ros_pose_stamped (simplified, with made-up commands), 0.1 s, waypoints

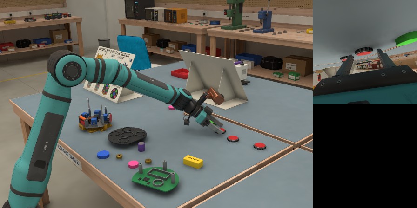R 930 -160 21, 57 -56 -60, 71 71 0, 72. Base. Camera -100 -1189 670, 52 78 -34, 82 -56 -4
pose: {position: {x: 0.9305, y: -0.1596, z: 0.0205}, orientation: {x: 0.342, y: 0.828, z: -0.168, w: 0.412}}
gripper: {position: 0.0719}
base: {forward: 0.0000, left: 0.0000, turn_left: 0.000}

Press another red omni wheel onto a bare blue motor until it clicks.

pose: {position: {x: 0.9304, y: -0.1597, z: 0.0174}, orientation: {x: 0.344, y: 0.828, z: -0.167, w: 0.410}}
base: {forward: 0.0001, left: 0.0007, turn_left: 0.000}
